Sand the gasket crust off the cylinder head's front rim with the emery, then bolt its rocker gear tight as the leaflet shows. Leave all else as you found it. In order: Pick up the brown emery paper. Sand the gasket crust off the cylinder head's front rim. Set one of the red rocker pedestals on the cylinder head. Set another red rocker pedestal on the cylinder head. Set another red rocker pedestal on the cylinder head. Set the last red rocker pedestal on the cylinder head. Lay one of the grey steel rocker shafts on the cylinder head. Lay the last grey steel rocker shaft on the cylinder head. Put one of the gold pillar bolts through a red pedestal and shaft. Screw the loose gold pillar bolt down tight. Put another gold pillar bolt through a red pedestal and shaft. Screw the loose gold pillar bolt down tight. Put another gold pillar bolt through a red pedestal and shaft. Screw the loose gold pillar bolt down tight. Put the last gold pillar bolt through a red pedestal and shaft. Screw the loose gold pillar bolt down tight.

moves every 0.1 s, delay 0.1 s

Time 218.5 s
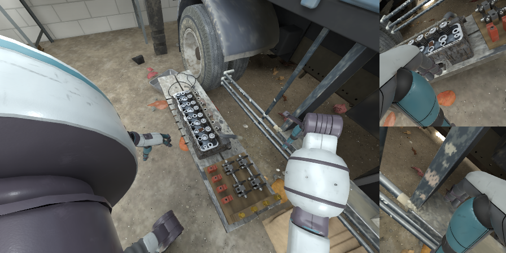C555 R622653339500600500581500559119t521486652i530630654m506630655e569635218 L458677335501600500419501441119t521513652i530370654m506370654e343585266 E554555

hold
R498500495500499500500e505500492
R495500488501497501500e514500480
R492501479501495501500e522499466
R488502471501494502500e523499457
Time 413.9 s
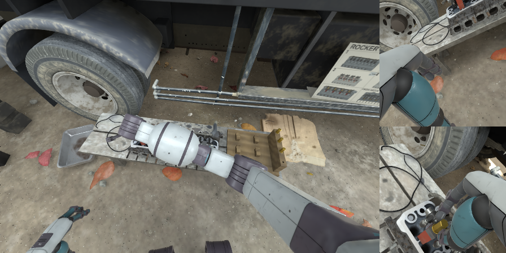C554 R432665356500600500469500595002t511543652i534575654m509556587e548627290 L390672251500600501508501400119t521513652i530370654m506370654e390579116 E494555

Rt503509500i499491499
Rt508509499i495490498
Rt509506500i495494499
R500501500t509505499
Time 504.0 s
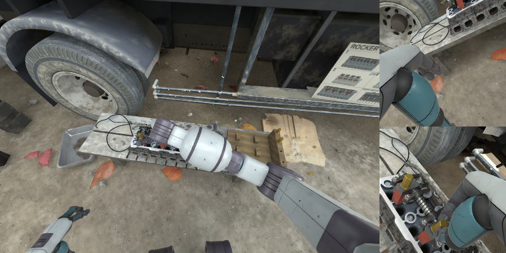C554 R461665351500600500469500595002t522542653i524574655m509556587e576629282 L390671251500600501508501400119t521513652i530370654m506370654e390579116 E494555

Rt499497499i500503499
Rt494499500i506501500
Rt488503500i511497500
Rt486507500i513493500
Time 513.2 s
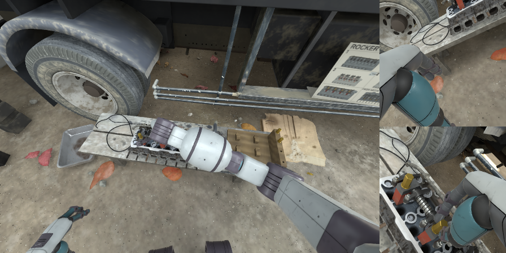C554 R461665350500600500469500595000t512546652i532570654m509556587e576629282 L390671251500600501508501400119t521513652i530370654m506370654e390579116 E494555

Rt513508498i495492497
Rt513509498
Rt511509498
Rt508505498i501494498
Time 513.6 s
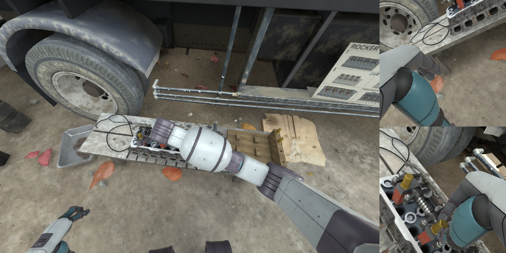C554 R461665351500600500469500595000t517544652i524573654m509556587e576629282 L390671251500600501508501400119t521513652i530370654m506370654e390579116 E494555

Rt506498499i500501499
Rt506494500i500505500
Ri499504500
Rt502498500
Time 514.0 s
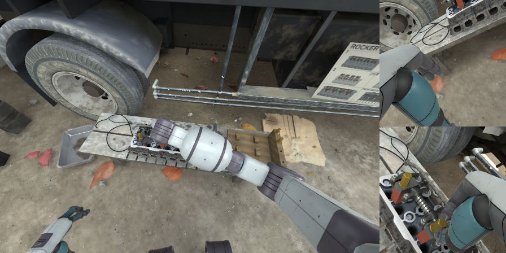C554 R461665351500600500469500595005t522540652i524575654m509556587e576629282 L390671251500600501508501400119t521513652i530370654m506370654e390579116 E494555

hold
Rt499500500i501500500
Ri500500501
Rt498500501m500499504
Ri499501501m500498505
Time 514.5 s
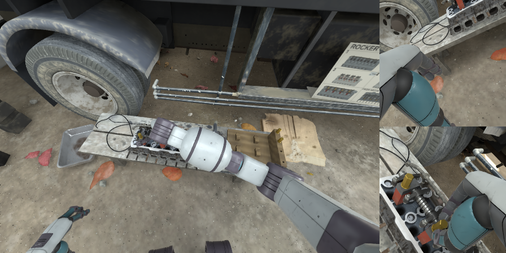C554 R461665351500600500469500595008t524538652i524577655m509556587e576629282 L390671251500600501508501400119t521513652i530370654m506370654e390579116 E494555

Rt498499501i499502500m500499505
R500501500
Rt499499500
R500501500i500501500
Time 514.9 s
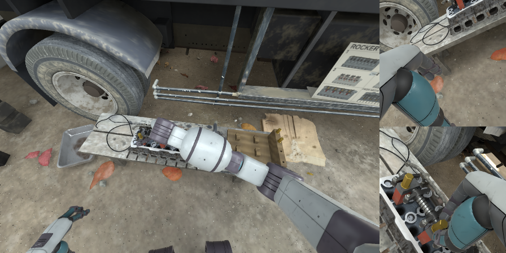C554 R461666351500600500469500595009t522537653i523579655m509554592e576629282 L390671251500600501508501400119t521513652i530370654m506370654e390579116 E494555

Rt500499500
R500501500
hold
R500501500
hold
R500501500
hold
R500501500
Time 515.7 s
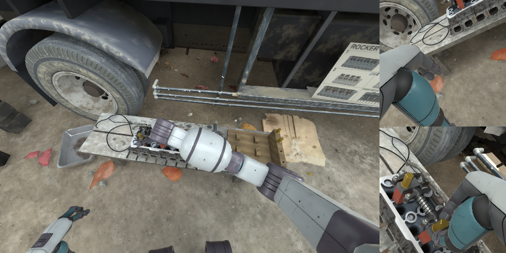C554 R461666351500600500469500595010t521537653i523579655m509554593e576629282 L390671251500600501508501400119t521513652i530370654m506370654e390579116 E494555

hold
R500501500
hold
R500501500
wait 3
R500499500
R500498500
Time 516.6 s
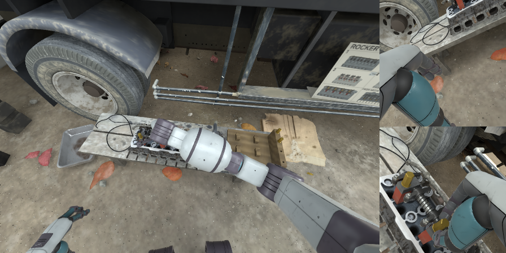C554 R461667351500600500469500595010t521537653i523579655m509554593e576629282 L390671251500600501508501400119t521513652i530370654m506370654e390579116 E494555

R500498500
R500498500
R500498500
R500498500
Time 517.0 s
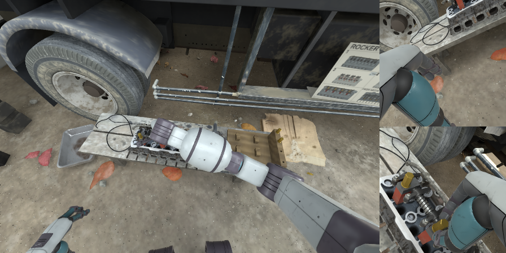C554 R461666351500600500469500595010t521537653i523579655m509554593e576629282 L390671251500600501508501400119t521513652i530370654m506370654e390579116 E494555

hold
hold
hold
Rt500504500i500496500
Rt500505500i501495500
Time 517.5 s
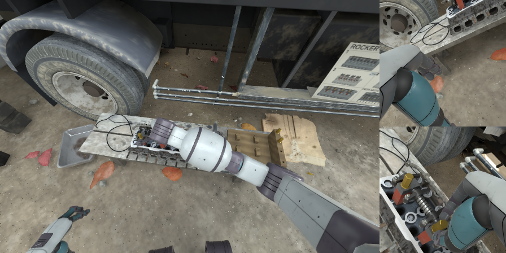C554 R461665351500600500469500595010t521537653i523579655m509554593e576629282 L390671251500600501508501400119t521513652i530370654m506370654e390579116 E494555

Rt500505500i501495500
Rt500502500i501495500
Rt500502499i500497499
Rt501506498i501494498m500500498
Rt501510497i501490497m500499496
Rt501511497i502490497
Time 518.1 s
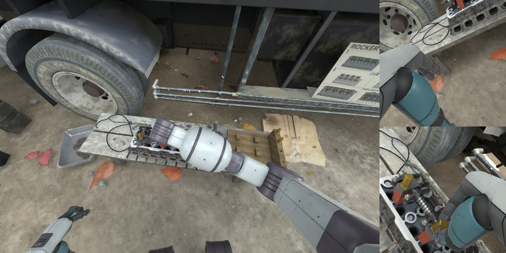C554 R461665351500600500469500595004t522540653i524575655m509554592e576629282 L390671251500600501508501400119t521513652i530370654m506370654e390579116 E494555

Rm500500496
Ri502490497m500500496
Rm500500496
Rm500500496
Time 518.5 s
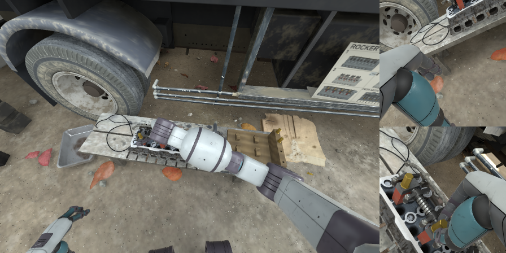C554 R461666351500600500469500595003t522541653i524574655m509554587e576629282 L390671251500600501508501400119t521513652i530370654m506370654e390579116 E494555

hold
Rm500500496
hold
Rm500500497
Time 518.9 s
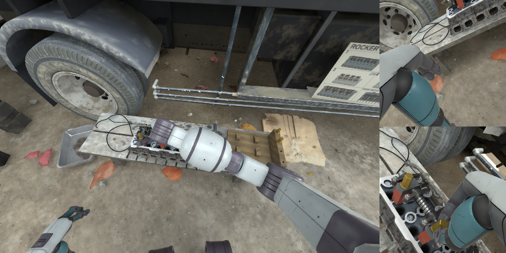C554 R461666351500600500469500595003t522541653i524574655m509554583e576629282 L390671251500600501508501400119t521513652i530370654m506370654e390579116 E494555

Rm500501498
hold
hold
R500500500500503500500m500501499
R500500500500510500500
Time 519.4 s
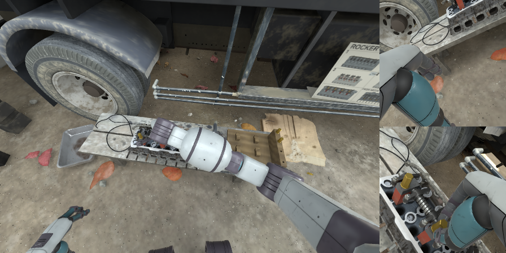C554 R461666351500600500469500595003t522541653i524574655m509555580e576629282 L390671251500600501508501400119t521513652i530370654m506370654e390579116 E494555

R500500499500514500500
R499500499500516500500
R499500500500516500500
R500500500500516500500
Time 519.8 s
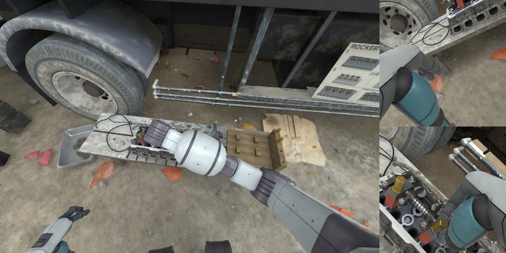C554 R461666351500600500489500599003t520541653i525574655m509556579e570632279 L390671251500600501508501400119t521513652i530370654m506370654e390579116 E494555

R500500500501516499500
R500500500501516499500
R500500500500516499500
R500500500500494500500t504510497
